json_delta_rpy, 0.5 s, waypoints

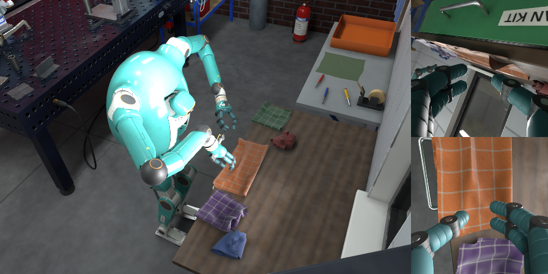R 403 -100 879, 36 22 -91, 93 -4 36, 25, tips 0 -22 146, 12 21 147, -12 21 147. L 301 183 832, 59 -71 -38, 64 70 -33, 29, tips 0 24 145, 12 -22 147, -12 -22 147. Base. Camera 800 -1060 2078, -33 63 -70, 91 42 -4

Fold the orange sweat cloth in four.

{"right": {"position": {"x": 25.1, "y": 45.5, "z": 21.8}, "rotation": {"roll": 0.0, "pitch": 4.7, "yaw": 0.4}, "thumb": {"thumb_x": 0.0, "thumb_y": -0.3, "thumb_z": 0.0}, "index": {"index_x": 0.0, "index_y": 0.3, "index_z": 0.0}, "middle": {"middle_x": 0.0, "middle_y": -0.1, "middle_z": -0.1}}, "left": {"position": {"x": 2.9, "y": 0.3, "z": 9.6}, "rotation": {"roll": -13.8, "pitch": 18.5, "yaw": 7.1}, "grip": 0.27, "thumb": {"thumb_x": 0.0, "thumb_y": 3.0, "thumb_z": 0.0}, "index": {"index_x": 0.0, "index_y": -2.3, "index_z": 0.0}, "middle": {"middle_x": 0.0, "middle_y": -2.3, "middle_z": 0.0}}}
